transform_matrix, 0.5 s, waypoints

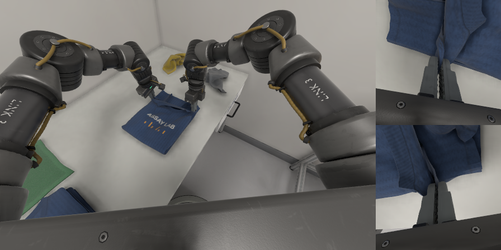R 593 -79 816, -13 4 -99, 78 -61 -13, 2. L 713 144 812, 29 -1 -96, -76 61 -24, 5. Base. Head -5 55. Camera 122 -6 1351, 57 -5 -82, -9 -100 0
right matrix: 0.606 0.784 -0.133 0.593 0.794 -0.606 0.044 -0.079 -0.046 -0.132 -0.990 0.816; gripper: 0.002
left matrix: -0.582 -0.759 0.291 0.713 -0.796 0.605 -0.014 0.144 -0.165 -0.240 -0.957 0.812; gripper: 0.005
base: 0.000 0.000 0.000
head: -0.086 0.961

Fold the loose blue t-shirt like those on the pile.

right matrix: 0.605 0.785 -0.133 0.597 0.795 -0.606 0.041 -0.082 -0.048 -0.130 -0.990 0.815; gripper: 0.000
left matrix: -0.581 -0.754 0.308 0.716 -0.795 0.607 -0.015 0.141 -0.175 -0.253 -0.951 0.812; gripper: 0.007
base: 0.000 0.000 -0.001
head: -0.084 0.960
